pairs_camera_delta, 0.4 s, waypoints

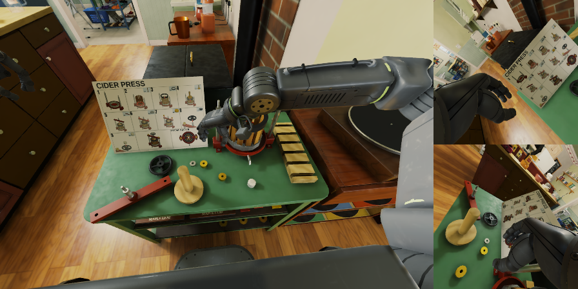R -9 -11 457, 1 62 79, -93 -28 23, 45, tips 13 12 105, 17 69 105, 3 70 105, -10 70 102, -23 71 91. L -439 -119 348, 0 62 79, -10 78 -61, 20, tips 12 -23 105, 20 -55 106, 5 -56 105, -8 -33 56, -18 -33 50. Base. Head -6 52. Camera 541, 0 -62 -78

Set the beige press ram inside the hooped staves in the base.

R: position x=-89 y=+68 z=-30 rotation rx=-0.2 ry=-7.4 rz=-8.3 grip=+3 thumb thumb_x=+0 thumb_y=-3 thumb_z=+0 index index_x=+0 index_y=+1 index_z=+0 middle middle_x=+0 middle_y=+0 middle_z=+0 ring ring_x=+0 ring_y=-1 ring_z=+0 little little_x=+0 little_y=+1 little_z=+0 | L: position x=+0 y=+0 z=+0 grip=+1 thumb thumb_x=+0 thumb_y=+0 thumb_z=+0 index index_x=+0 index_y=+1 index_z=+0 middle middle_x=+0 middle_y=+0 middle_z=+0 little little_x=+0 little_y=+0 little_z=+0
